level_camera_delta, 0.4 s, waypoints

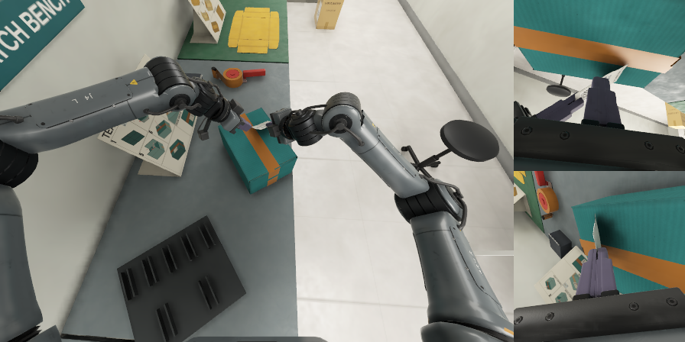R 49 475 406, -34 70 63, 33 72 -61, 0. L -36 469 397, 51 82 27, -47 0 88, 0. Base. Head 0 64. Camera 688, 0 90 44, 100 0 0

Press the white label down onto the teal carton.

R512547478500500500501 L546517524500500500501 B500500500
